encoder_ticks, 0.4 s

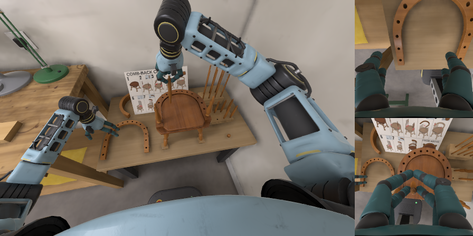R joints 86 20 -65 96 65 -103 149, 532 -31 434, 43 5 -90, 14 -99 1, 0, tips 19 -7 131, 19 6 130, -19 12 131, -19 -14 131. L joints 25 44 -24 94 49 -101 110, 474 333 160, 0 0 -100, 0 -100 0, 112, tips 19 66 131, 19 -66 131, -19 -66 131, -19 66 131. Torso joints 627. Base. Head -8 54. Camera 126 -9 717, 58 -8 -81, -14 -99 0
3029,2274,1312,3142,2782,878,3745,0,19,-7,131,19,6,130,-19,12,131,-19,-14,131,2337,2547,1780,3123,2610,897,3304,112,19,66,131,19,-66,131,-19,-66,131,-19,66,131,627,0,0,2048,1957,2666

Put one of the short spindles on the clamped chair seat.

2996,2169,1249,3096,2723,936,3786,0,19,-5,130,19,2,129,-19,6,129,-19,-8,129,2340,2547,1781,3126,2612,893,3305,112,19,66,131,19,-66,131,-19,-66,131,-19,66,131,625,0,0,2048,1957,2666
